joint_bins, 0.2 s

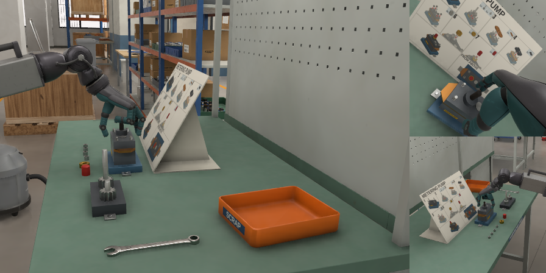R joints -31 103 116 -10 -67 16, 650 346 99, 0 1 -100, 96 27 0, 75, tips 15 2 122, 24 92 122, 6 93 123, -8 32 78, -18 32 70. Torso joints 513. Base. Camera 848 -760 388, 3 96 -26, 100 -2 3

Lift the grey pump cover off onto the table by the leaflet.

128 124 126 128 132 129 154 128 134 128 128 126 128 128 125 128 128 128 127 128 128 128 128 128 128 128
